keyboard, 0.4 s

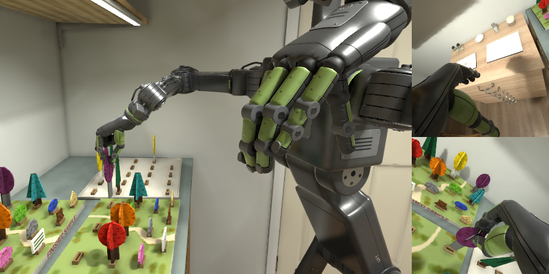R -275 274 819, -12 99 -1, -99 -12 -3, 0, tips 16 39 123, 23 52 125, 6 50 125, -10 43 56, -22 42 51. L 97 78 283, 0 100 0, 93 0 37, 96, tips 15 12 123, 21 -106 124, 4 -106 125, -13 -107 122, -28 -104 102. Base. Camera 1282, 1 24 97, 100 -2 0

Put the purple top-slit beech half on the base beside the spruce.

R> w1
